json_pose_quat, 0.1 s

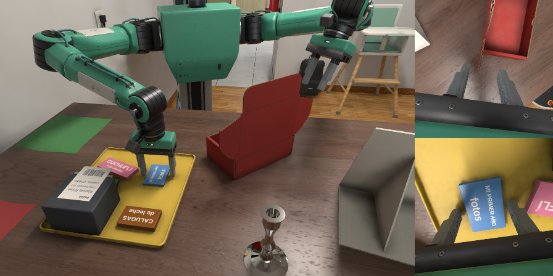R 657 -251 21, -1 0 -100, -35 -94 0, 74. L 640 205 226, 13 -39 -91, -95 -32 0, 44. Base. Camera 1264 -242 504, -82 18 -54, 23 97 -2
{"right": {"position": [0.657, -0.251, 0.021], "rotation": [0.001, 0.984, -0.179, -0.005], "gripper": 0.074}, "left": {"position": [0.640, 0.205, 0.226], "rotation": [0.123, 0.794, -0.571, 0.168], "gripper": 0.044}, "base": [0.000, 0.000, 0.000]}

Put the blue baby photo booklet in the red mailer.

{"right": {"position": [0.656, -0.250, 0.019], "rotation": [0.001, 0.984, -0.179, -0.002]}}
